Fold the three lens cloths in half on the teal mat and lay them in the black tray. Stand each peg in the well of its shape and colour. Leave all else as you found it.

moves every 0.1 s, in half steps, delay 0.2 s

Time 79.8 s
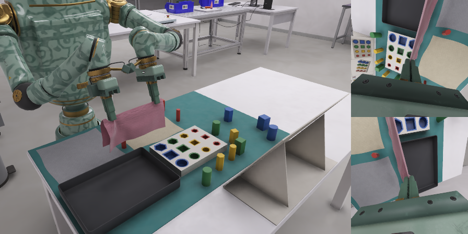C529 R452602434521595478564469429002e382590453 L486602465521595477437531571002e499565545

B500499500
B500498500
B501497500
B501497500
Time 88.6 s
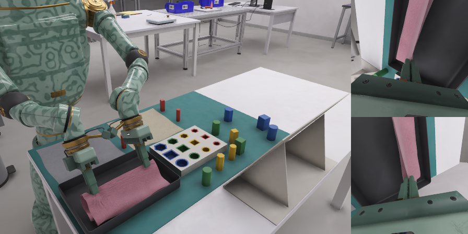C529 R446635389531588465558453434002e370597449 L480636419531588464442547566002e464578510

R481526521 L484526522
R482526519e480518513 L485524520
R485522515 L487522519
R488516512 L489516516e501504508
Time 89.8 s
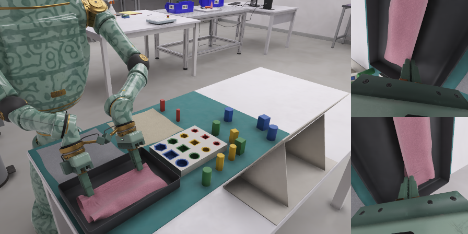C529 R440645397531588465559453434002e363604456 L473645427530588465442547566002e465584517

R493498510512500512523 L491496508514500511511
R490496511515500513500 L489496509515500513500
R490496511517500514532 L488496512517500514509
R490498511516500512500 L488496512516500512500
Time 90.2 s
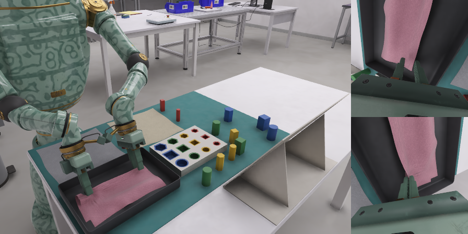C529 R438645398525593472562463431007e364603454 L472645428525593472439537570025e464583515

R491496510514500511504 L491496510514500511504
R492496508510500509500 L493498510510500509500
R494496507507500506500 L494498507507500506500
hold
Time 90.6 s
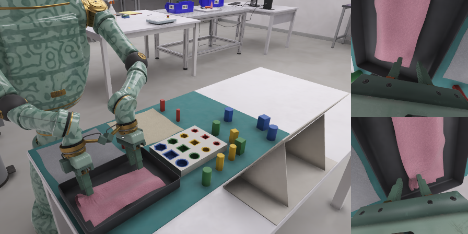C529 R436644400516597482564476427038e367600450 L470645431516597482436524573038e463581512

R499498503501500502500 L498498501501500502500
hold
hold
R500500500
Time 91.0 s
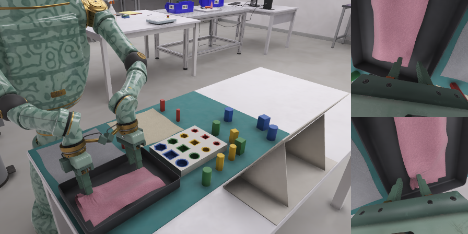C529 R436644401514598484565479427038e367599449 L470645431514598485435521573038e463580511

R500498500 L500498500
Re497506493 L500496500
R500496500e496514491 Le511508500
Re498524490 Le516516502
Re499532487 L500498500e518522501
Re499536483 Le522528501
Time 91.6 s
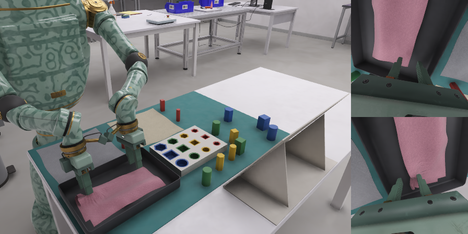C529 R436644401514598484565479427038e367600448 L470644431514598484435521573038e464581511

Re500540480 Le522530499
Re501540478 Le523530498
Re500538476 Le523528497
Re500532476 Le518526496
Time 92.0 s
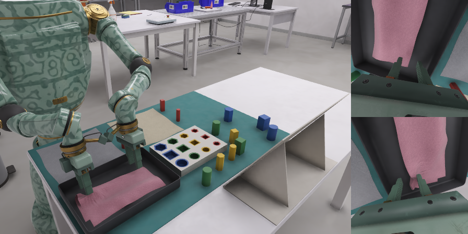C529 R436644401514598484565479427038e367608445 L470644431514598484435521573038e468587511

R500500500e502528479 L500500500e516522497
Re502520484 Le512518497
R498502501 L498502501
hold
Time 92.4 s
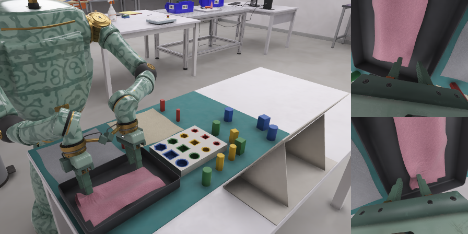C529 R436644401514598484565479427038e367615440 L470644431514598484435521573038e473593511

hold
hold
hold
hold
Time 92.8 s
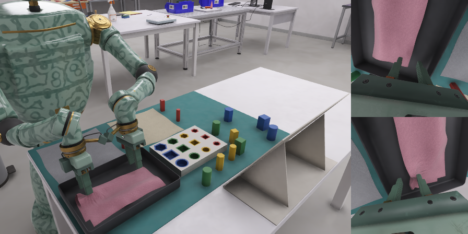C529 R436644401514598484565479427038e367616439 L470644431514598484435521573038e473594511

R500498500501500502500 L500498500501500502500
R500498500503500503503 L500498500503500503500
R500498500503500503500 L502498499503500503500
R500496500506500504503 L501500497504500505500
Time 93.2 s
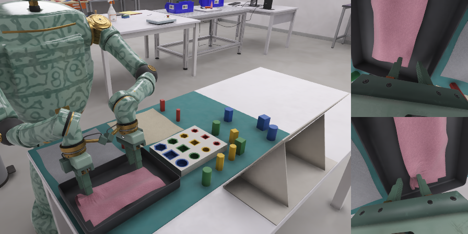C529 R436644401513598485565480427038e367616439 L470645431513598485435520573038e473594511

R499496498507500506500 L501500497507500506500
R501496497507500506500 L501498497507500506500
R501496497507500506500 L501498497507500506500
R500496500508500508503 L501498497507500506500
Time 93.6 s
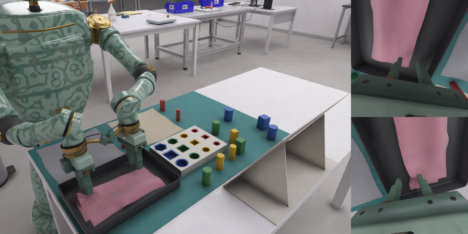C529 R436644401510599489566485426042e369614437 L470645430510599488435515574038e472592508

R500496500508500508500 L501498497507500506500
R499496498507500506500e508488483 L501498497508500508500
R499496498507500506500 L502498499508500508500
R499498498507500506503 L501500497507500506503
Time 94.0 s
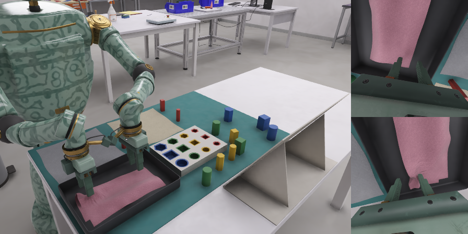C529 R436643400505600494566492425045e371610434 L470644430506600494434508575038e471591505

R502500499506500504500 L501500497506500504500
R500506500504500505500 L500506500503500503500
R500514500 L500512500503500501500
R500520500 L500516500
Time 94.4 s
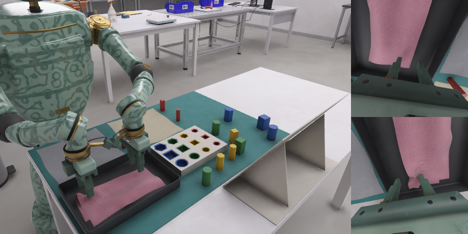C529 R436643400501600499566499425048e373608432 L471645429501600499434501575041e469589502

R499522503 L500516500500500500500
R499520503 L500516500
R500514500 L498512501
R500510500 L499506503
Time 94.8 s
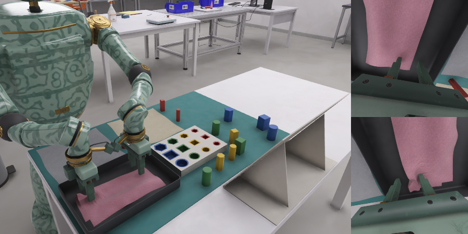C529 R436647400500600500566500425048e374608433 L471648429500600500434500575041e467590501

L501506502
R498508501
R498508501503500501500
hold
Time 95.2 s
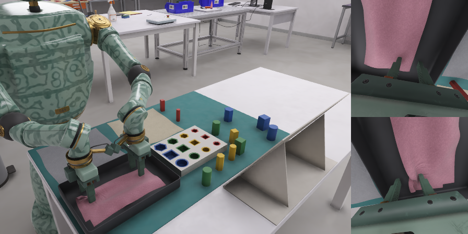C529 R436648400500600499566499425048e374608434 L471649429500600500434501575041e467591501

R498508501503500501496 L500506500501500502495
L502506499
R498508501503500501495 L502506499501500502496
L502506499
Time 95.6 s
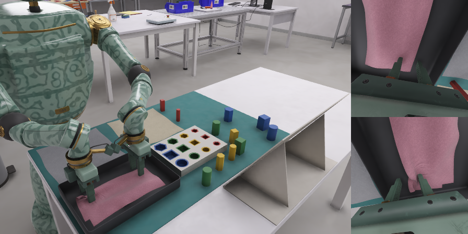C529 R437648399500600499566499425044e374608434 L471649429500600499434501575036e467591501

R498508501501502502495 L502506499502498499497
L504506498
R498508501503500501496 L504506498501500502496
L503506497
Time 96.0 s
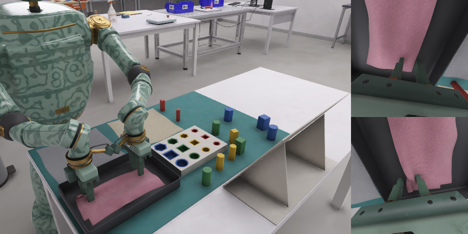C529 R437648399501600499566499425034e374608434 L471649428501600500434501575029e467590500

R499508503503500501495 L503506497501500502497
hold
R499508503503500501494 L502506499500500500496
L504506498
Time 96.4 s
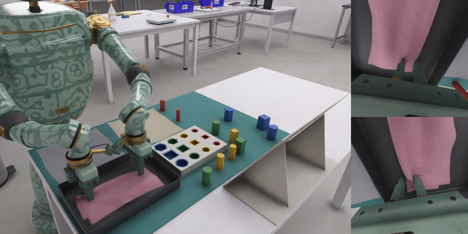C529 R437648399501600499566499425026e375608434 L472649428500600500434500575022e466590499

R498508501501500502496 L504506498501500502496
L503504497
R498508501503500501494 L503504497500500500496
hold
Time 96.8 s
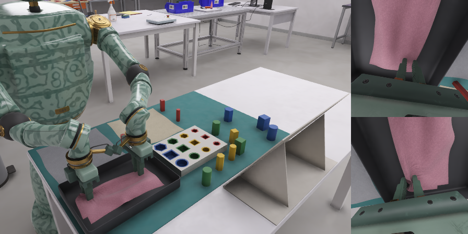C529 R437648399500600499566499425017e375608434 L473649427500600500434500575015e466589499

R498508501503500501496 L504504498500500500497
L503504497
R498508501501500502495 L503504497500500500495
R498508501500500500495 L503504497
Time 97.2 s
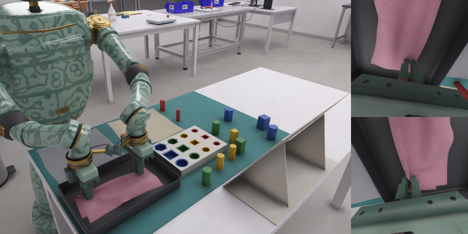C529 R437648399500600500566500425010e375608434 L473649427500600500434500575008e465589498

R498508501 L505504496
hold
hold
R498508501
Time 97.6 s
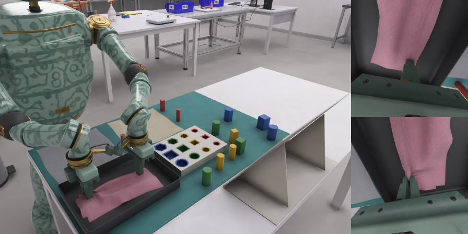C529 R437648399501600500566499425006e375608434 L474649426500600500434500575000e465588497

hold
R497508499501500502490
hold
hold
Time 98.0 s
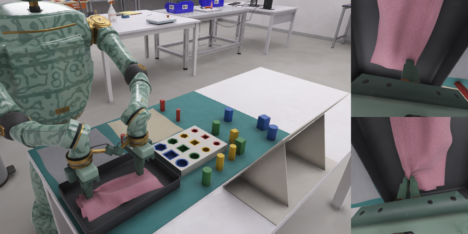C529 R437648399501600500566499425005e375608434 L474649426500600500434500575000e465588497

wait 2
L501496502
L501486502502500499530
L497482503500500500500
L493486505497500499524
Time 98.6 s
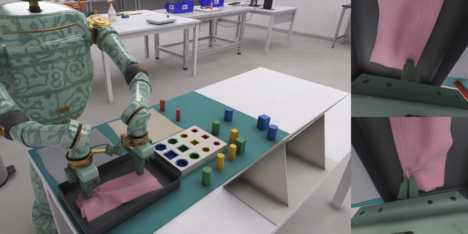C529 R437648399501600500566500425002e375608434 L474648426500600500434500575002e465588497

L491492510
L491496510
L492502508
L497506503
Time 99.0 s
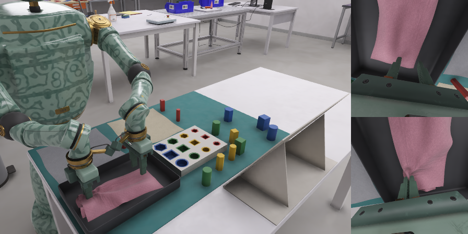C529 R437648399500600500566500425002e375608434 L473645427501600499434502575042e467589500

L500510500
L500514500
L500516500
L500516500
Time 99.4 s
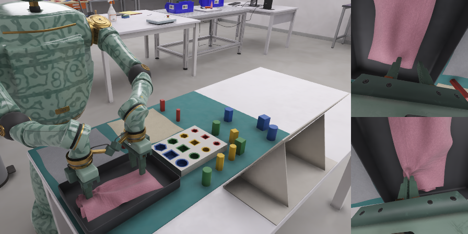C529 R437648399500600500566500425002e375608434 L472647428501600499434501575042e467590501

L499510498
hold
L498506501500500500500
L498506501500500500496
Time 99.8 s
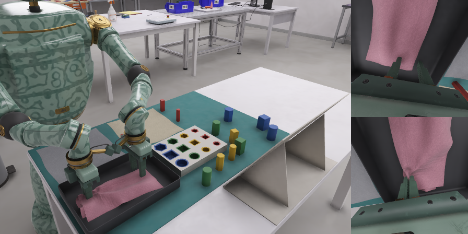C529 R437648399501600500566500425002e375608434 L472649428501600499434502575042e467590500

hold
hold
hold
L499506503501500502496
hold
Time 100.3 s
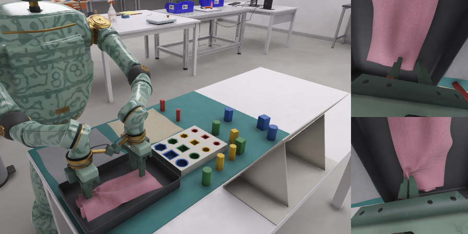C529 R437648399500600500566500425002e375608434 L472649428502600498434503575038e467591501

L499506503503500501495
hold
hold
hold
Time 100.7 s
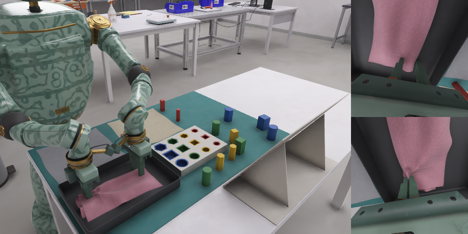C529 R437648399500600500566500425002e375608434 L472649428502600498434502575030e467591501

L499508503501500502495
hold
hold
hold
